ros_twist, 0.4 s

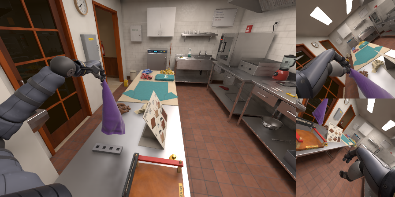R 449 -298 286, 25 34 -91, 55 72 42, 34, tips 15 22 125, 24 71 126, 6 72 125, -10 40 66, -21 39 60. L 486 595 524, 53 24 -82, -75 -33 -58, 0, tips 14 -40 125, 24 -49 125, 6 -50 126, -10 -43 56, -22 -42 51. Base. Head 35 28. Camera 125 52 720, 72 51 -47, 57 -82 0

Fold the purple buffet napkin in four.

right_twist: {linear: {x: 0.000, y: 0.000, z: 0.000}, angular: {x: 0.00, y: 0.00, z: 0.00}}
right_gripper: {position: 0.034}
right_thumb: {thumb_x: 0.000, thumb_y: 0.000, thumb_z: 0.000}
right_index: {index_x: 0.000, index_y: 0.000, index_z: 0.000}
right_middle: {middle_x: 0.000, middle_y: 0.000, middle_z: 0.000}
right_ring: {ring_x: 0.000, ring_y: 0.000, ring_z: 0.000}
right_little: {little_x: 0.000, little_y: 0.000, little_z: 0.000}
left_twist: {linear: {x: -0.145, y: -0.062, z: -0.009}, angular: {x: -0.02, y: 0.01, z: -0.16}}
left_gripper: {position: 0.000}
left_thumb: {thumb_x: 0.000, thumb_y: 0.000, thumb_z: 0.000}
left_index: {index_x: 0.000, index_y: 0.000, index_z: 0.000}
left_middle: {middle_x: 0.000, middle_y: 0.000, middle_z: 0.000}
left_ring: {ring_x: 0.000, ring_y: 0.000, ring_z: 0.000}
left_little: {little_x: 0.000, little_y: 0.000, little_z: 0.000}
cmd_vel: {linear: {x: 0.000, y: 0.000}, angular: {z: 0.000}}
head: {pan: 0.00, tilt: 0.00}
